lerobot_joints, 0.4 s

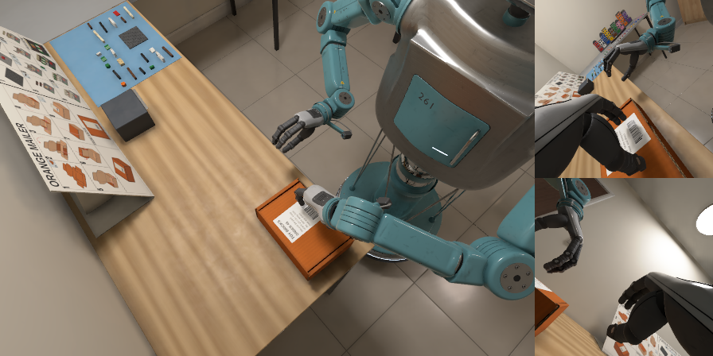R joints -10 48 -38 128 -89 -58 110, 418 -236 115, 91 -2 -42, 42 -4 91, 40, tips 15 19 125, 21 74 125, 4 75 125. L joints 67 14 -60 87 74 -75 -30, 475 -38 109, 1 1 -100, 0 100 1, 70, tips 15 -5 125, 21 -90 125, 4 -92 126. Torso joints 284. Base. Camera 722 139 892, -24 -38 -89, -77 63 -6
{"right_j1.pos": -10.3, "right_j2.pos": 47.7, "right_j3.pos": -38.4, "right_j4.pos": 128.0, "right_j5.pos": -89.4, "right_j6.pos": -58.3, "right_j7.pos": 109.6, "right_grip.pos": 42, "right_thumb_x.pos": 15.1, "right_thumb_y.pos": 19.4, "right_thumb_z.pos": 124.7, "right_index_x.pos": 21.3, "right_index_y.pos": 74.4, "right_index_z.pos": 125.1, "right_middle_x.pos": 4.1, "right_middle_y.pos": 74.9, "right_middle_z.pos": 125.1, "left_j1.pos": 66.6, "left_j2.pos": 13.7, "left_j3.pos": -59.8, "left_j4.pos": 87.4, "left_j5.pos": 74.4, "left_j6.pos": -75.1, "left_j7.pos": -29.8, "left_grip.pos": 73, "left_thumb_x.pos": 15.1, "left_thumb_y.pos": -5.3, "left_thumb_z.pos": 124.5, "left_index_x.pos": 20.9, "left_index_y.pos": -89.5, "left_index_z.pos": 125.3, "left_middle_x.pos": 4.1, "left_middle_y.pos": -91.5, "left_middle_z.pos": 125.7, "t1.pos": 283.6, "forward.pos": 0.0, "left.pos": 0.0, "turn_left.pos": 0.0}

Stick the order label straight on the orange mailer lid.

{"right_j1.pos": -10.3, "right_j2.pos": 47.6, "right_j3.pos": -38.4, "right_j4.pos": 127.9, "right_j5.pos": -89.4, "right_j6.pos": -58.3, "right_j7.pos": 109.6, "right_grip.pos": 43, "right_thumb_x.pos": 15.2, "right_thumb_y.pos": 18.8, "right_thumb_z.pos": 124.7, "right_index_x.pos": 21.2, "right_index_y.pos": 74.6, "right_index_z.pos": 125.1, "right_middle_x.pos": 4.1, "right_middle_y.pos": 74.9, "right_middle_z.pos": 125.1, "left_j1.pos": 68.5, "left_j2.pos": 17.9, "left_j3.pos": -56.9, "left_j4.pos": 91.4, "left_j5.pos": 77.9, "left_j6.pos": -78.9, "left_j7.pos": -29.2, "left_grip.pos": 70, "left_thumb_x.pos": 15.1, "left_thumb_y.pos": -5.8, "left_thumb_z.pos": 124.5, "left_index_x.pos": 21.1, "left_index_y.pos": -88.6, "left_index_z.pos": 125.3, "left_middle_x.pos": 4.1, "left_middle_y.pos": -88.6, "left_middle_z.pos": 124.9, "t1.pos": 283.7, "forward.pos": 0.0, "left.pos": 0.0, "turn_left.pos": 0.0}
